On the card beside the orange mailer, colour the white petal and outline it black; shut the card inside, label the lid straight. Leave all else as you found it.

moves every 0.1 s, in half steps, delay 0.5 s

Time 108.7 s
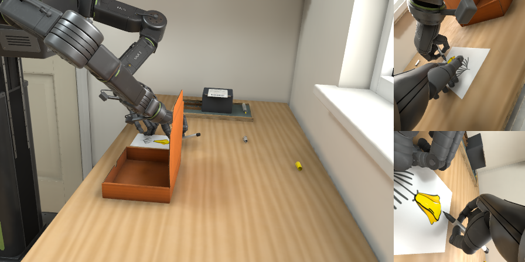C521 R493606513549586483549488586001t516529590i516547592m505538553r492536547l482535542e436524446 L457610532501600500412501548000t554419567i519432588m504429593r489434589l474442577e458530606

hold
R482500503 Lm500497503
R463502502e491502489
R449504503e486506485
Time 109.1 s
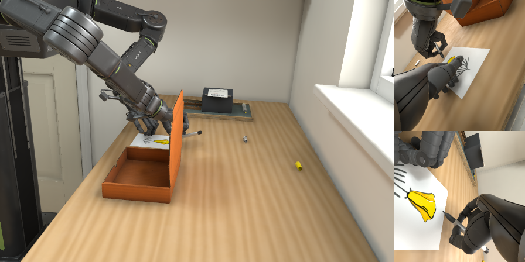C521 R493605512549586484549488586001t516529590i516547592m505538553r492536547l482535542e436523446 L457611532501600500412501548000t554419567i519432588m504429593r489434589l474442577e458530606

R446506503e485512487
R448506505e485512487
R454506504e488510489
R469506502
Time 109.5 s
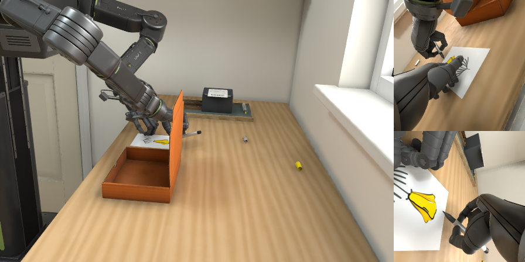C521 R491605512549586484549488586001t516529590i516547592m505538553r492536547l482535542e435523445 L457611532501600500412501548000t554419567i519432588m504429593r489434589l474442577e458530606

R485508502
R496508502
R499506501
R500504503 Lm500497503
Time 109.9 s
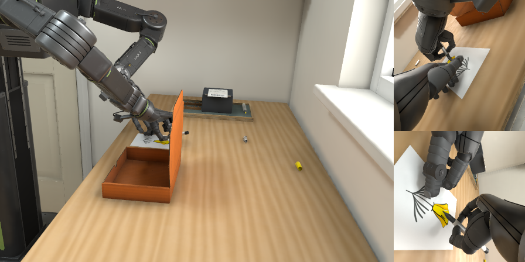C521 R482606513549586484550488586001t516529590i516547592m505538553r492536547l482535542e432525442 L457611532501600500412501548000t554419567i519432588m504429593r489434589l474442577e458530606

R500502506
R502500507
R502498507
hold
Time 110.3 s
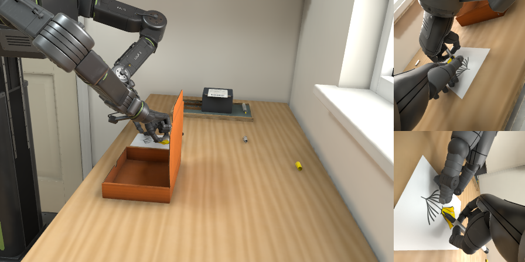C521 R480607513549586484550488586001t516529590i516547592m505538553r492536547l482535542e432526442 L457611532501600500412501548000t554419567i519432588m504429593r489434589l474442577e458530606

R503498503
R506500502
R509500502
R510500504
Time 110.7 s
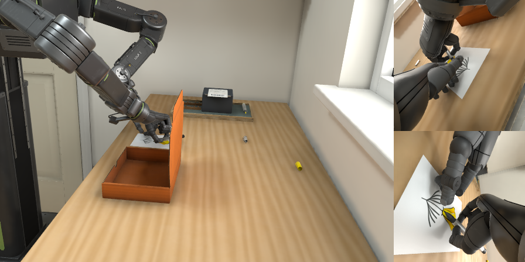C521 R480608514549586484549488586001t516529590i516547592m505538553r492536547l482535542e432527443 L457611532501600500412501548000t554419567i519432588m504429593r489434589l474442577e458530606

R513498503
R513498503
R511498502
R511500502
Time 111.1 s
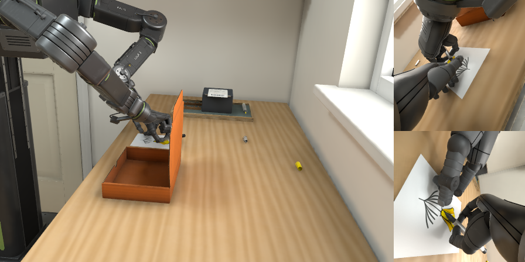C521 R481608514549586484549488586001t516529590i516547592m505538553r492536547l482535542e433527443 L457611532501600500412501548000t554419567i519432588m504429593r489434589l474442577e458530606

R513500501
R513500501
R511498499
R511498499
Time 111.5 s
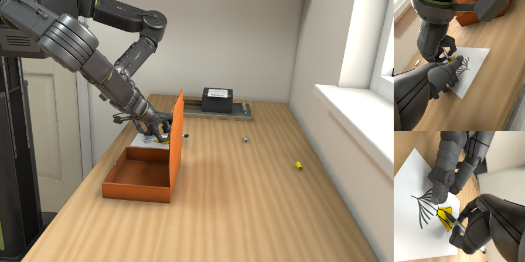C521 R483608515549586484549489586001t516529590i516547592m505538553r492536547l482535542e434527444 L457611532501600500412501548000t554419567i519432588m504429593r489434589l474442577e458530606

R513498501
R513500503
R512500505
R510500504
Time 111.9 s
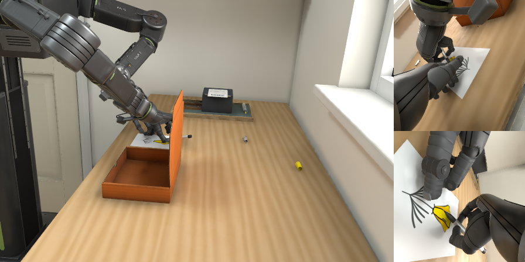C521 R486608515549586484549488586001t516529590i516547592m505538553r492536547l482535542e434526445 L457611532501600500412501548000t554419567i519432588m504429593r489434589l474442577e458530606

R510500504
R509498505
R507498504
R507498501
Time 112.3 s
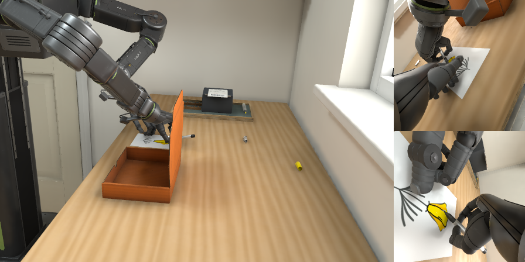C521 R488608515549586484550488586001t516529590i516547592m505538553r492536547l482535542e435526446 L457611532501600500412501548000t554419567i519432588m504429593r489434589l474442577e458530606

Lm499497503
R504500498
R503500497e503496503
R502500494e503496503
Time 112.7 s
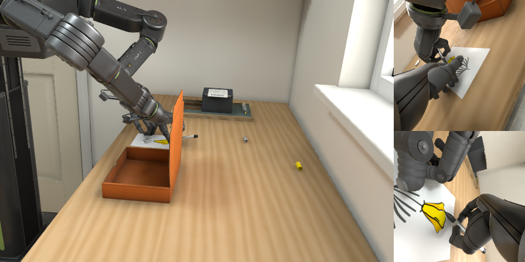C521 R490608515549586484549488586001t516529590i516547592m505538553r492536547l482535542e436526447 L457611532501600500412501548000t554419567i519432588m504429593r489434589l474442577e458530606

R504498493 Lm500497503
R504498490
R504498490
R502500491
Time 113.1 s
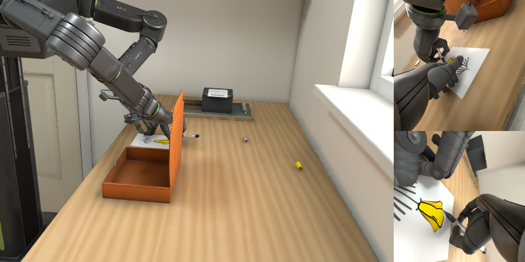C521 R491608515549586484550488586001t516529590i516547592m505538553r492536547l482535542e436526447 L457611532501600500412501548000t554419567i519432588m504429593r489434589l474442577e458530606

R500498494
R500494497 Lm500497503
R500488500
R504484498
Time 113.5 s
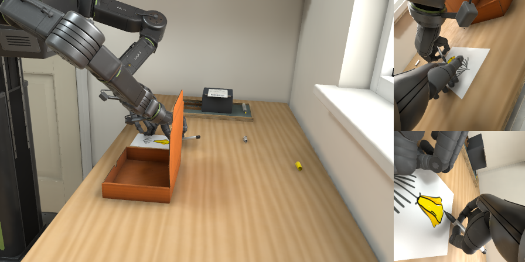C521 R492608513549586484549488586001t516529590i516547592m505538553r492536547l482535542e436525446 L457611532501600500412501548000t554419567i519432588m504429593r489434589l474442577e458530606

R507482495
hold
R504494498 Lm500497503
hold
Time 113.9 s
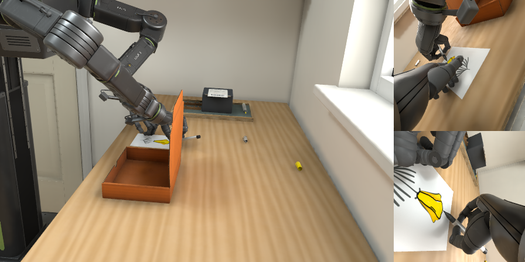C521 R492607512549586484550488586001t516529590i516547592m505538553r492536547l482535542e436524446 L457611532501600500412501548000t554419567i519432588m504429593r489434589l474442577e458530606

hold
R499498501
R499494501
R499472501
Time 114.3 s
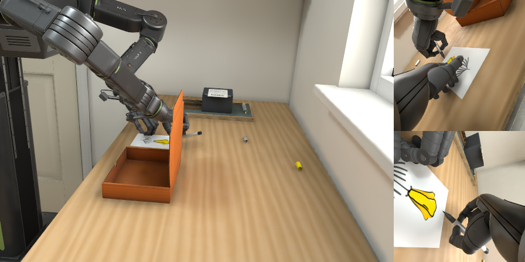C521 R493605511549586484549488586001t516529590i516547592m505538553r492536547l482535542e436523445 L457611532501600500412501548000t554419567i519432588m504429593r489434589l474442577e458530606

R500452506501504501500
R508450521506518505500e518464516
R518462540511532512500e534476540
R525482554514544515500e543496560
R528498559515548516500e544510568
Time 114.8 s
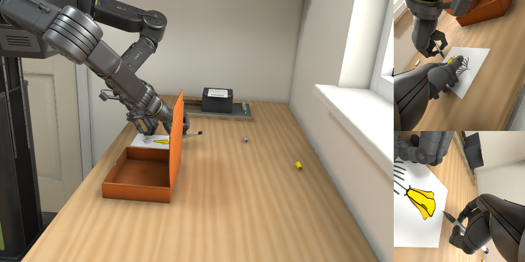C521 R494604511549586484549488586001t516529590i516547592m505538553r492536547l482535542e436521445 L457611532501600500412501548000t554419567i519432588m504429593r489434589l474442577e458530606

R528508559515550516500
R528508559516552515500
R528510559519552514500
R528510559519550512500
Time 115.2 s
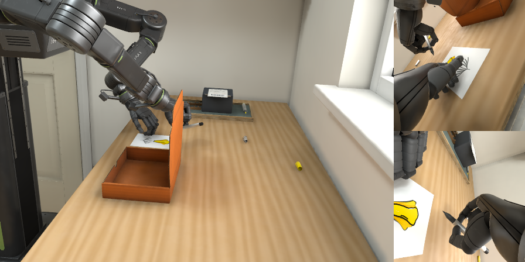C521 R496596516542589482561487578001t516529590i516547592m505538553r492536547l482535542e440517450 L457610532501600500412501548000t554419567i519432588m504429593r489434589l474442577e458530606

R528510559520550510500e521530572
R526510558520550510500
R526510558522550509500
R526512558522550506500 L499502501
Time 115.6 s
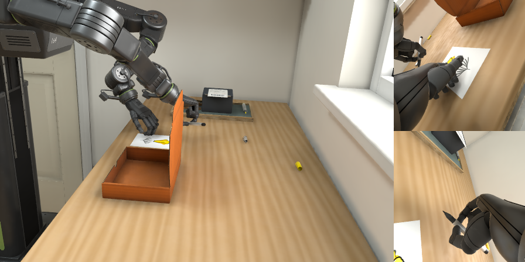C521 R500598526527594480584488554001t516529590i516547592m505538553r492536547l482535542e447521463 L457610532501600500412501548000t554419567i519432588m504429593r489434589l474442577e458530606

R526512558523550504500 L500490494
R526512555523550504500 L500478484m500497502
R523516550520544502500 L505480464e499508483
R518520540517538502500 L507488447m500502498e497518470
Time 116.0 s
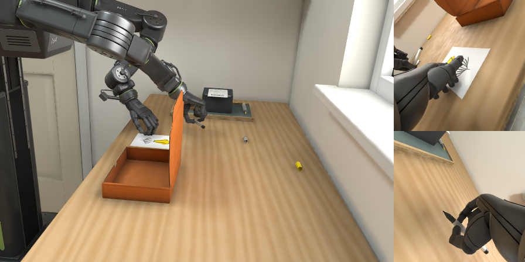C521 R505600537513598486597490523001t516529590i516547592m505538553r492536547l482535542e450527476 L457610532501600500412501548000t554419567i519432588m504429593r489434589l474442577e458530606

R510526528511524499500 L507500444
R504528514507514498500 L506508454
R502530504 L503516473m500501499
R499528501t500504498i500495497 L499520489
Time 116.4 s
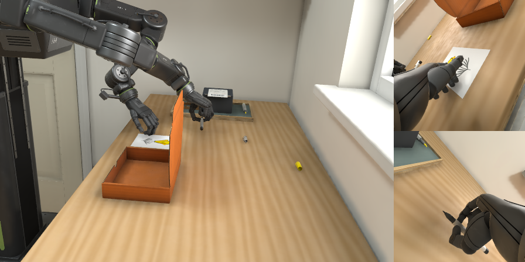C521 R510602548506600497599493490001t516529590i516547592m505538553r492536547l482535542e450534490 L457608530500600500412500548000t554419567i519432588m504427596r489434589l474442577e458529604

R499520501t500501499i500498499 L499516499
Rt500499500i500501500
Rt500499500
Rt500498500i500502500 L497502500
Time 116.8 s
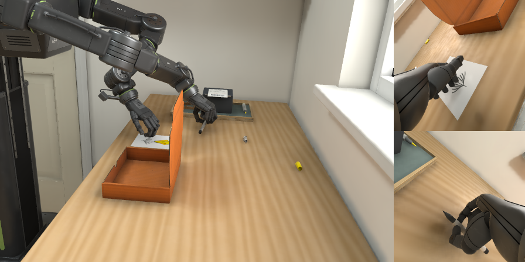C521 R512607553506600503597495475001t516529590i516547592m505538553r492536547l482535542e449538497 L459609521500600500412500548000t554419567i519432588m504429594r489434589l474442577e457533598

Rt500497500i500502500 Lm500500502
Rt500495501i500507500m500500501r500499501l500499501
Rt499494500i499507499m500499505l501498502
Ri499505500m500500505r500499504l500499503
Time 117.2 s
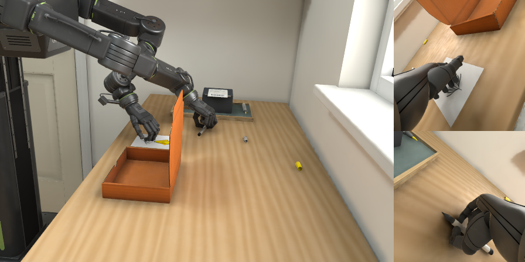C521 R512611553506600503597495475003t516527590i516548592m505538553r492536547l482535542e448540498 L459611520500600500412500548000t554419567i519432588m504429592r489434589l474442577e457534597

Ri499501500m500500505r500499503l500500504 Lm500499502
Rt499498501m500500505r500499506l500499504 L496504502
Rm500499504l500500503 L486504501
Rr500499504 L473504503
Rt499499501r500500502l500500501 L460504502m500500503
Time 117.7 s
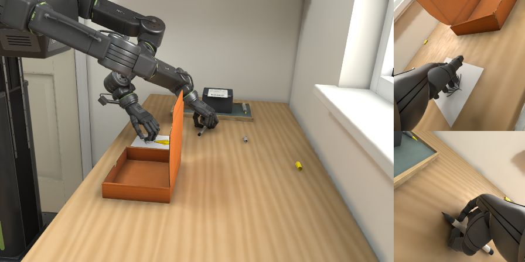C521 R512611553506600503597495475011t515523590i515555591m505537556r492535548l482534544e448540498 L459611520501600500412501548000t554419567i519432588m504430592r489434589l474442577e457534597

R499496499l501499502 L454504504
R499480499e507484495 L451504504e497512492
R499460499t499500501e512474489 L449504503e495510490
R499448499t500503500e512468487 L448506505e495514488
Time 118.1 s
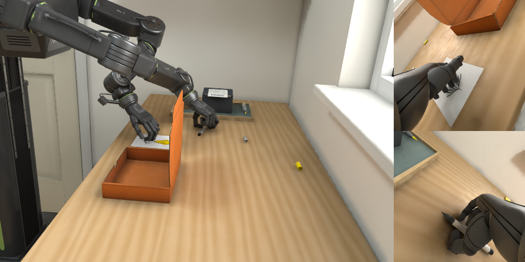C521 R512611553506600503597495475012t514521590i515555592m505537562r492534554l482533548e448540498 L458611520501600500412501548000t554419567i519432588m504429593r489434589l474442577e457535597

R499448499 L448506505m500501502e492516491
R497464500t501503499 L448506505m501502502e492518491
R497482500 L448506505e493516486
L449506503m501502501e498500475
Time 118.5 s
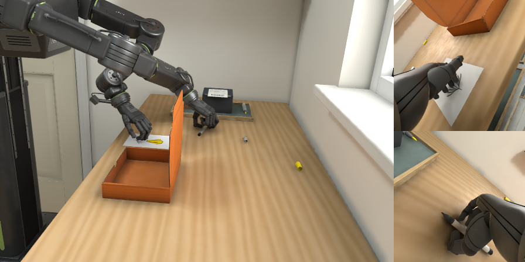C521 R512609553506600504597495475013t514521591i515555592m505536562r492534555l482533550e449537497 L451610521501600500412501548000t554419567i519432588m504428593r489434589l474442577e456537596

L454506504e505478459
L468506503e505474464
L482502503m500501502e506478478
L492490503e506474487
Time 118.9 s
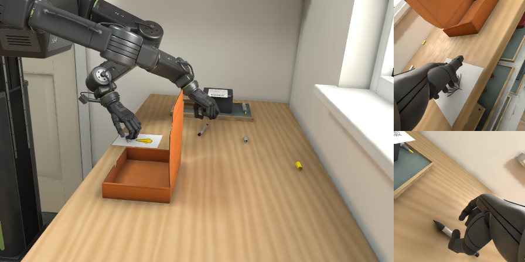C521 R512601553507600504597495475010t514524591i515555592m505536562r492534555l482533550e450534495 L442610521501600500412501548000t554419567i519432588m504429594r489434589l474442577e455539594

L495474503e510460485
L499454501e514436481
L497438500m500499499e514424478
L497436500e512422481
